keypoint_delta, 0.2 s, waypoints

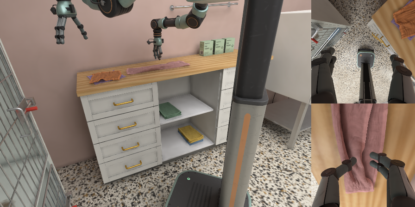R 1 287 1395, -3 100 3, -38 -4 92, 30, tips 0 -24 145, 12 24 146, -12 24 147. L -379 67 863, 0 100 0, 40 0 92, 126, tips 0 75 145, 12 -74 147, -12 -74 147. Camera 1249, -3 44 90, 100 7 0

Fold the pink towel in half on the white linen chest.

R527511517505497492510503484t500500500i500500500m500500500 L500500499499500501499500501
